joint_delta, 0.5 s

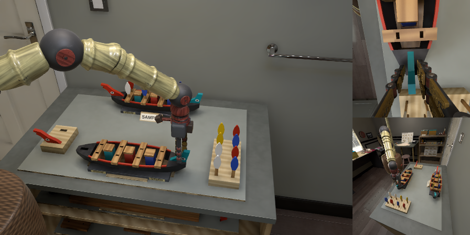R joints 55 41 25 64 0 50 36, 443 -585 107, -1 1 -100, 100 -2 -1, 29. Torso joints 318. Base. Camera -464 -735 966, 79 14 -59, 17 -99 -1

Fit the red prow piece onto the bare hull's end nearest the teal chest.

R500479494509503517491501 B500500500
